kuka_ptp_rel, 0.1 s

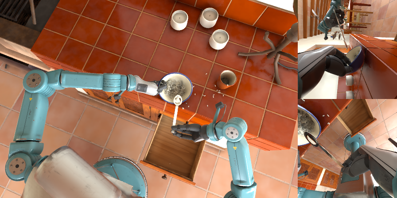R joints 87 65 -52 103 -44 97 -44, 440 -203 1003, -20 98 -9, -28 -15 -95, 0, tips 15 36 124, 21 49 125, 6 49 124. L joints 105 25 -86 99 66 -29 -23, 610 -78 955, 68 -31 -67, 17 95 -26, 0, tips 16 -42 123, 23 -55 124, 4 -57 125. Torso joints 156. Camera 305 -156 1857, 24 10 -97, 37 -93 -1

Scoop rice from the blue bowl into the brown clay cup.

; hold
